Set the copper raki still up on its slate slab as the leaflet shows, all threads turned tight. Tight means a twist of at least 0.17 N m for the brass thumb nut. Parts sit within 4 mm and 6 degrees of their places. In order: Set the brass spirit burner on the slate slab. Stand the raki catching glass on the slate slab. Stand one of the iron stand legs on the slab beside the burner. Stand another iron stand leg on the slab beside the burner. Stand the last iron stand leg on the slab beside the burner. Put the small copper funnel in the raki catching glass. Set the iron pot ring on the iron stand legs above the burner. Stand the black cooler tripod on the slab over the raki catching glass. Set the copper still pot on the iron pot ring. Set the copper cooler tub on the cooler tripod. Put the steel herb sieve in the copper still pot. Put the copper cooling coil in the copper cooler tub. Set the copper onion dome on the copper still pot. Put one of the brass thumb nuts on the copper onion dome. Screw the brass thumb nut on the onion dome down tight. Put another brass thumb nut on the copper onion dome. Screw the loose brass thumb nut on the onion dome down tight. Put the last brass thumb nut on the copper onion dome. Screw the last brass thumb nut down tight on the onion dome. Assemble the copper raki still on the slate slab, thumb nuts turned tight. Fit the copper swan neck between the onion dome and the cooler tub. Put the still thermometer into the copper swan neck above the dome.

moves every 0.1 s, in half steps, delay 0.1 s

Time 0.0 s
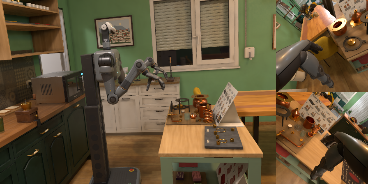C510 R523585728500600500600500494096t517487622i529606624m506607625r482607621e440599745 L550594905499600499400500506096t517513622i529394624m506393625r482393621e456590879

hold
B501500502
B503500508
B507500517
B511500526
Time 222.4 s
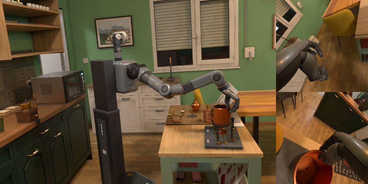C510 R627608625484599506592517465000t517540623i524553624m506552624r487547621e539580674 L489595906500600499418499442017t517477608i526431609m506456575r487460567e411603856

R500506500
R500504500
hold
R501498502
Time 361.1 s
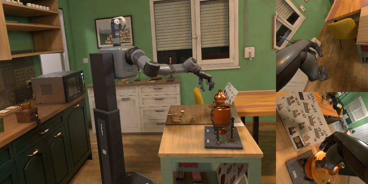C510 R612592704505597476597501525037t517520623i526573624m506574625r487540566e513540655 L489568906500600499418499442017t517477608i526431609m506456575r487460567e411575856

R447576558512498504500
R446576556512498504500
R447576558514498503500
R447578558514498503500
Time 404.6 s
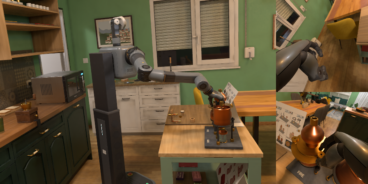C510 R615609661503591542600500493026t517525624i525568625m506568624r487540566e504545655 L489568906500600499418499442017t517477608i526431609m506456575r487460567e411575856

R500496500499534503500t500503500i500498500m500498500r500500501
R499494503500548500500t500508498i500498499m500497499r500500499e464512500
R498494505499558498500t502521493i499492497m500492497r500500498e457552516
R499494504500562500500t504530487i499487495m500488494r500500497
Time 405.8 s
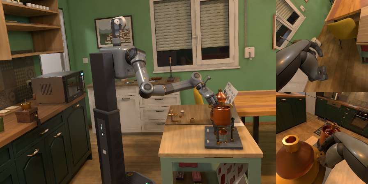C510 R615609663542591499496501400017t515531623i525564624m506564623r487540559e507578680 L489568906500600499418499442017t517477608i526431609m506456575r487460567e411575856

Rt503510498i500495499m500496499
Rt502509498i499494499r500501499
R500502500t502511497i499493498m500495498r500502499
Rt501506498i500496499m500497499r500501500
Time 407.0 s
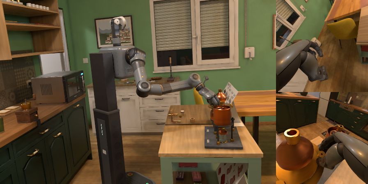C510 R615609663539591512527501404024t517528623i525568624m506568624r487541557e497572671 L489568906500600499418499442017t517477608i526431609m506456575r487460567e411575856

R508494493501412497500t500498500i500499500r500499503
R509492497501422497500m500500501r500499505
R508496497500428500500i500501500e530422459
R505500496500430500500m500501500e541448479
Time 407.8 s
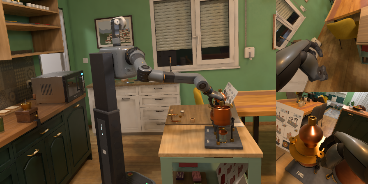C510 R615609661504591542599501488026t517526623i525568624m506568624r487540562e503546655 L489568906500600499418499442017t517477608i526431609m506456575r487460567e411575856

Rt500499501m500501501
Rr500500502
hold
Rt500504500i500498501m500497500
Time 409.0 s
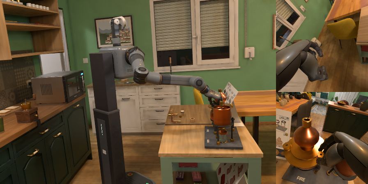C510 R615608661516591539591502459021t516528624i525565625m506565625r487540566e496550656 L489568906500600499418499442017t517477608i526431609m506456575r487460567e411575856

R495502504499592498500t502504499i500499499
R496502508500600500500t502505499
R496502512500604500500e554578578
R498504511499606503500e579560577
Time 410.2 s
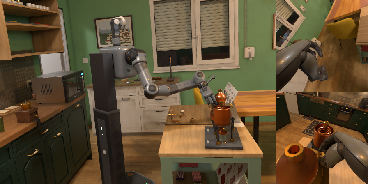C510 R615608663541591491478500402018t517530623i525565624m506565624r487540565e513580685 L489568906500600499418499442017t517477608i526431609m506456575r487460567e411575856

R497508497501482502500t500498500i500502500m500502500
R496506495501466502500t500498500i500502500m500503500
R499502492501440502500t500497500i500503500m500503500e439476450
R501498491501412502500m500503500e421456431
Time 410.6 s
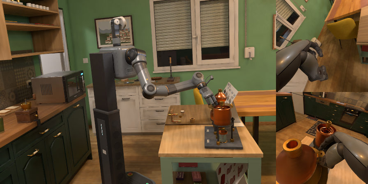C510 R615609663541591496491500400022t517528623i525567625m506567625r487540566e508579682 L489568907500600499418499442017t517477608i526431609m506456575r487460567e411575856

R499496492500398500500e423440424
R501498491502396499500t500499500e440424422
R504496492502404499500t500499500e469412426
R509494495502414499500m500499500
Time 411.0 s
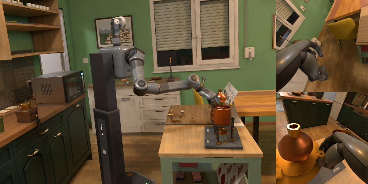C510 R615609662533591524556501417026t517526623i526569625m506569625r487540566e494568667 L489568906500600499418499442017t517477608i526431609m506456575r487460567e411575856

R510494498502422499500
R506498498502428499500r500500501
R502500495499434498500
R502502495499438498500
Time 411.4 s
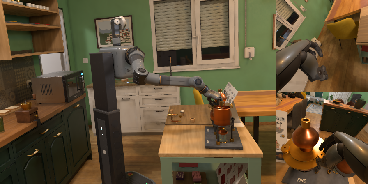C510 R615609662514591539593502462027t517526623i526569625m506569625r487540566e497547655 L489568906500600499418499442017t517477608i526431609m506456575r487460567e411575856

R504500499501454497500
R503498501502478499500
hold
R497498499498498501500
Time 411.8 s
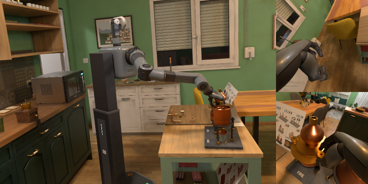C510 R615609661503591542600500493027t517526623i526569625m506568625r487540567e504544654 L489568906500600499418499442017t517477608i526431609m506456575r487460567e411575856

hold
R500500500i500498500m500499500
R500502500500502500500t500502500i500497500m500498500
R500500500500506500500t501511498i499493498m500494498r500500499
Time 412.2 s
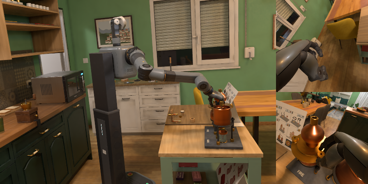C510 R615609661502591542600501495027t517526623i526569625m506568625r487540567e504543654 L489568906500600499418499442017t517477608i526431609m506456575r487460567e411575856

R498498501500516500500t500502500i500496500m500497500r500500499
R499496503500528500500t500505499i500496499m500497499e478490493
R499496503500542500500t502518494i499490497m500492497r500500498e468510499
R499496503500554500500t504531487i499484494m500486493r500500497e458536509
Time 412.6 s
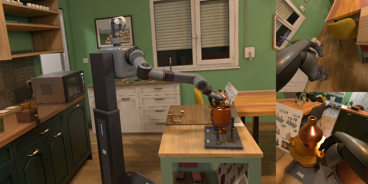C510 R615609661506591541599501483020t517528623i525565625m506565624r487540566e502542653 L489568906500600499418499442017t517477608i526431609m506456575r487460567e411575856

R499494504500560500500t504529489i499486495m500488495
R499492503499568498500t504526491r500500497
R497494503499582498500t505524491i499487496m500490496r500500497
R496496506499596498500t505520493i499489497m500492497
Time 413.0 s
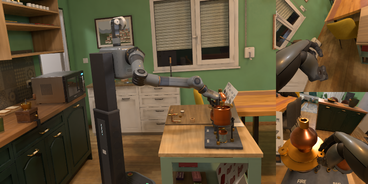C510 R615609662519591536586502449016t515531623i525563624m506563623r487540563e494554657 L489568906500600499418499442017t517477608i526431609m506456575r487460567e411575856

R495496510499604498500t504515495i499492498m500494498r500500497
R496496512500606500500t503511497i499493498m500496499e564574575
R500500511500606500500t502508498i500494498m500497499r500501497e589554574
R503502508500596500500t502505499i500495499m500498499e597538573
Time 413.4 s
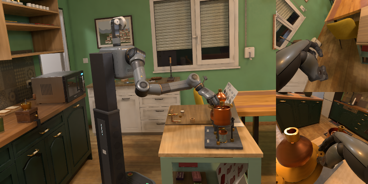C510 R615609663540591510523501403017t517531623i525564625m506564624r487540560e499574673 L489568906500600499418499442017t517477608i526431609m506456575r487460566e411575856

R502502506498558501500t502505499i500496499
R501502504499522503500t502506499r500501499
R501502502501504502500t503508498i499494498m500496499
Rt503510498i499493498m500495499r500501499
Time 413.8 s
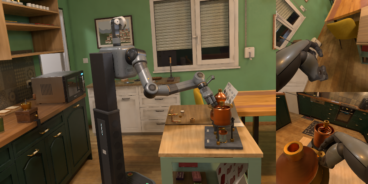C510 R615609663541591490478500402018t517530623i525565625m506564624r487541558e512579683 L490568906500600499418499442017t517477608i526431609m506456575r487460567e411575856

Rt502507498i500495499m500496499
R502502499501498502500t500502500i500499500m500499500
R501502497501492502500t499499500i500501500m500501500r500499501
R501502496500476500500t499498500i500502500m500502500
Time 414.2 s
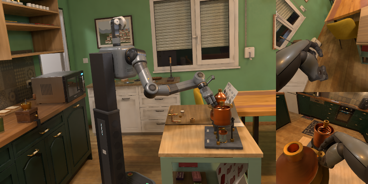C510 R615609663540591491478500402018t517530623i525565625m506564624r486542557e512579683 L489568906500600499418499442017t517477608i526431609m506456575r487460567e411575856

R501502496500454500500t500498500i500502500m500503500
R500500494502428499500t500498500i500503500m500503500e430468443
R499498492502406499500i500502500
R498496490500396500500i500502500e429430424
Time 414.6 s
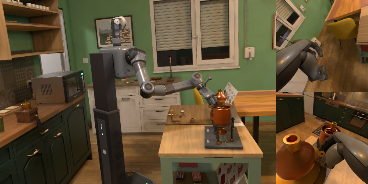C510 R615609663540591505511500401023t517527623i525567625m506567624r487541558e503575676 L489568906500600499418499442017t517477608i526431609m506456575r487460567e411575856

R501496491500398500500t500499500r500499503e453414424
R506496493501410497500t500499500r500499505e483404430
R509494495502420499500r500499506e510398439
R509494495500426500500t500499500r500500505e527412456
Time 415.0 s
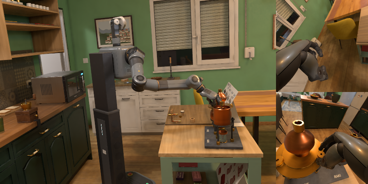C510 R615609662527591531574501433026t516526623i526569625m506568624r487540560e493558660 L489568906500600499418499442017t517477608i526431609m506456575r487460567e411575856

R505498496500430500500r500500504e539434473
R502504495502434499500
R501502497502440499500
R502498499501464497500
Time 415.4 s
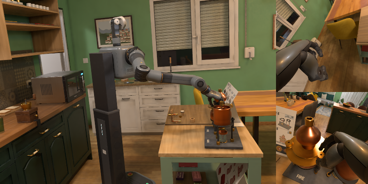C510 R615609661508591541598501478027t517525623i526569625m506568624r487540566e500544654 L489568906500600499418499442017t517477608i526431609m506456575r487460567e411575856

hold
R498500501
Rr500500501
hold
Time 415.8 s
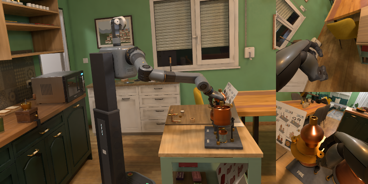C510 R615609661502591542600500494027t517525623i526569625m506568624r487540566e504545654 L489568906500600499418499442017t517477608i526431609m506456575r487460567e411575856

Ri500498499
Rt500502500i500497499m500499500
R500500500500504500500t501511498i499494499m500496499r500500499
R500498500500516500500t500502500i500499500m500498500r500500499
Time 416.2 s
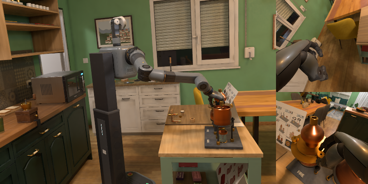C510 R615609661502591542600500494026t517525623i525568624m506568624r487540567e504545654 L489568906500600499418499442017t517477608i526431609m506456575r487460567e411575856

R499496503498530501500t501506499i500499500m500498500
R499496503499542503500t502521493i499492497m500492497r500500498e471500496
R499496503500554500500t505535484i499484494m500485493r500500497e459540511
R501494502501560497500t505535484i499484494m500486493
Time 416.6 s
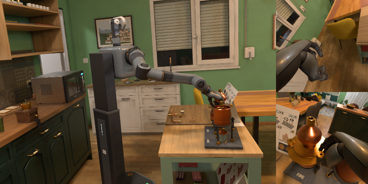C510 R615609661509591540597502474018t516529623i525565624m506564623r487540566e500543653 L489568906500600499418499442017t517477608i526431609m506456575r487460567e411575856

R501492502501566497500t505532486i499484495m500486494r500500497
R501494502500580500500t506530487m500487495r500500497
R498498505500594500500t506527490i499486496m500488496
R495498510499602498500t505522492i499489497m500491497r500500497
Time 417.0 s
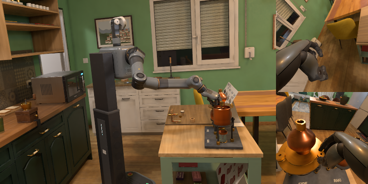C510 R615609662527591531573502431016t515531622i525564624m506563623r487540562e493560661 L489568906500600499418499442017t517477608i526431609m506456575r487460567e411575856

R496498512500606500500t504518494i499492497m500493497e560576576
R500500511500606500500t504513496i500494498m500496498r500501497e588556577
R503504508498600501500t503509498i500496499m500497499e598540577
R502504506499564503500t503507498m500498499
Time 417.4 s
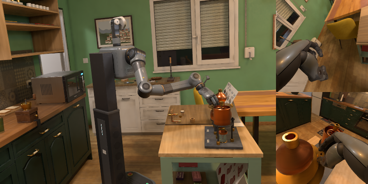C510 R615609663541591507515501401016t516531623i525565624m506564624r487540559e504577677 L489568906500600499418499442017t517477608i526431609m506456575r487460567e411575856

R501502504501524502500t503510498i500494499m500496499r500501499
Rt503513497i499492498m500494498
Rt503516495i499490497m500492497r500501499
Rt502512496i499493498m500494498
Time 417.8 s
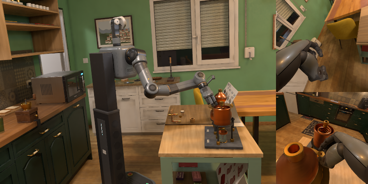C510 R615609663541591491477500403017t516531623i525565625m506564624r487542557e513579684 L489568906500600499418499442017t517477608i526431609m506456575r487460567e411575856

R500504500501498502500t501504499i500498500m500499500
R499504498500494500500t500499500i500501500m500501500r500499501
R497504499500478500500t500499500i500502500m500502500
R499502496500458500500t500498500i500502500m500503500
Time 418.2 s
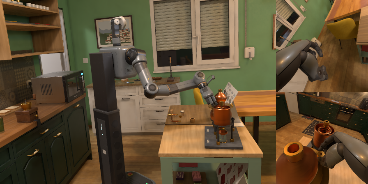C510 R615609663540591491480500402019t517530623i525566625m506564624r487542557e512579684 L489568906500600499418499442017t517477608i526431609m506456575r487460567e411575856

R500500494501430502500t500498500i500502500e433470444
R501496491500408500500m500502500
R499496492502398499500e425434423
R501498491502396499500t500498500r500500502e448416421
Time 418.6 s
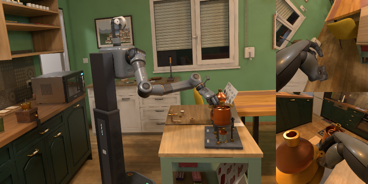C510 R615609663539592511527500404023t517528623i525568625m506567624r487541557e499574673 L489568906500600499418499442017t517477608i526431609m506456575r487460567e411575856

R506496493501406497500m500500501r500499505e478406427
R509492495501418497500t500498500m500501501r500499506e504400437
R509494497500426500500r500499506e523414453
R505500496500430500500r500500504e536432470
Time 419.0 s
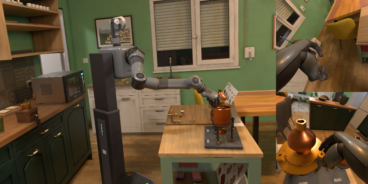C510 R615609662523591535582501443025t516526623i525569625m506568624r487540562e494555658 L489568906500600499418499442017t517477608i526431609m506456575r487460567e411575856

R503502497500432500500r500500503e546456485
R501502497502440499500
R502500499502462499500t500499501
hold
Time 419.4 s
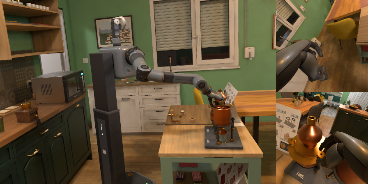C510 R615609661504591542599501487026t516526623i525569625m506568624r487540566e502545654 L489568906500600499418499442017t517477608i526431609m506456575r487460567e411575856

hold
hold
hold
Rt500502500i500499500
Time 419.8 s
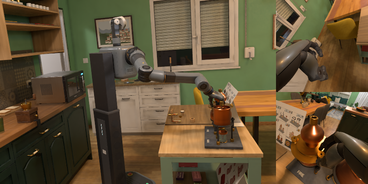C510 R615609661502591542600501494027t516525624i525569625m506568624r487540566e504546655 L489568906500600499418499442017t517477608i526431609m506456575r487460567e411575856

R500500500500502500500i500498500m500498500
R501498502500508500500t501512497i500495499m500495499r500500499
R501498502500522500500t500503500i500498500m500498500r500500501
R499496503500534500500t501506498i500498499m500498499r500500501
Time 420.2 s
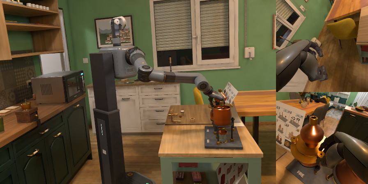C510 R615609661503591542600501491022t516528624i525567625m506567624r487540566e503545655 L489568906500600499418499442017t517477608i526431609m506456575r487460567e411575856

R499494503500546500500t502518494i499492498m500493497r500500498e463516503
R499496503500556500500t504529489i499487496m500488495e456552518
R501494504499562498500i499487496r500500497
R499494503499574498500t505527490i499487496m500489496r500500497
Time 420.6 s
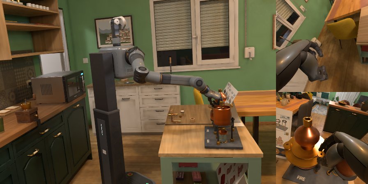C510 R615609662515591539592502460017t516531623i525564624m506564623r487540565e496549655 L489568906500600499418499442017t517477608i526431609m506456575r487460567e411575856

R497496503499588498500t505526490i499488496r500500497
R496498506500598500500t504522493i499490497m500491497r500500497
R495496510500604500500t504518495i499492498m500493498r500500497e547582576
R497498510500606500500t503514496i500494498m500495498e574564575
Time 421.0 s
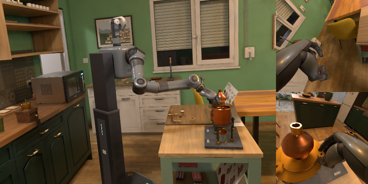C510 R615609662534591523552501415016t515531623i525564624m506564624r487540562e494569668 L489568906500600499418499442017t517477608i526431609m506456575r487460567e411575856

R501504508498608501500t503510497i500495498m500496498r500501497e595550580
R501504508498584501500t502507498i500496499m500498499
R500502506499542503500t502505499i500498500m500499500r500501498
R501502502t502508498i500494499m500496499r500501499
